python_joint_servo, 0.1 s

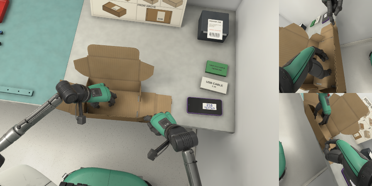R joints -10 34 -3 128 43 -74 -16, 365 -202 857, -3 -3 -100, 77 63 -4, 0, tips 32 78 94, 29 107 122, 5 40 64, -10 37 59, -22 38 54. L joints 29 26 -43 97 49 -64 -23, 449 21 818, 0 0 -100, -46 89 0, 35, tips 15 -20 125, 24 -69 125, 6 -71 125, -10 -40 66, -21 -39 59. Torso joints 306. Base. Camera 149 -140 1829, 34 2 -94, 14 -99 3
right.servo_j([-0.178, 0.592, -0.044, 2.233, 0.751, -1.284, -0.287])
right.gripper.move(0.000)
right.move_thumb(0.032, 0.078, 0.094)
right.move_index(0.029, 0.107, 0.122)
right.move_middle(0.005, 0.040, 0.064)
right.move_ring(-0.010, 0.037, 0.059)
right.move_little(-0.022, 0.038, 0.054)
left.servo_j([0.498, 0.449, -0.756, 1.698, 0.857, -1.109, -0.394])
left.gripper.move(0.035)
left.move_thumb(0.015, -0.020, 0.125)
left.move_index(0.024, -0.069, 0.125)
left.move_middle(0.006, -0.071, 0.125)
left.move_ring(-0.010, -0.040, 0.066)
left.move_little(-0.021, -0.039, 0.059)
torso.move(0.306)
base.move(0.000, 0.000, 0.000)

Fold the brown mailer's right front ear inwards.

right.servo_j([-0.022, 0.537, -0.200, 2.243, 0.598, -1.466, -0.096])
right.move_thumb(0.032, 0.078, 0.095)
right.move_index(0.029, 0.110, 0.121)
right.move_ring(-0.010, 0.038, 0.059)
right.move_little(-0.022, 0.038, 0.055)
left.servo_j([0.490, 0.449, -0.761, 1.680, 0.859, -1.097, -0.408])
left.gripper.move(0.044)
left.move_thumb(0.014, -0.015, 0.126)
left.move_index(0.025, -0.075, 0.126)
left.move_middle(0.006, -0.072, 0.126)
